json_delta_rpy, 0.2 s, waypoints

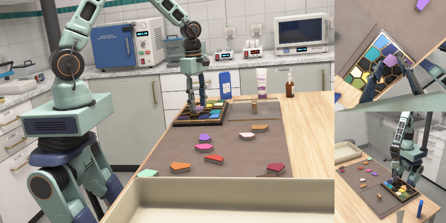R 416 247 87, 0 -1 -100, -52 -85 1, 49. Base. Camera 683 -1064 447, -28 92 -27, 96 25 -12

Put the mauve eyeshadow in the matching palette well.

{"arm": {"position": {"x": 13.5, "y": 33.2, "z": -7.9}, "rotation": {"roll": 0.4, "pitch": -0.4, "yaw": -3.5}, "grip": 0.34}, "base": {"forward": 0.2, "left": -0.1, "turn_left": 0.0}}
